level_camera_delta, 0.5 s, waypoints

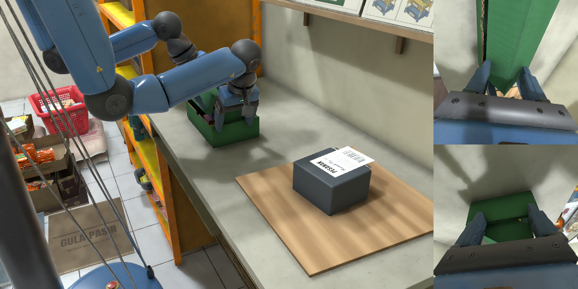R 17 458 946, -14 92 36, -93 -1 -35, 80. L -40 404 999, 44 90 2, 84 -42 34, 56. Base. Camera 1401, -3 48 87, 100 6 0

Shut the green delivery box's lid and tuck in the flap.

R500512500498500498499 L508512503502500496499 B500500500
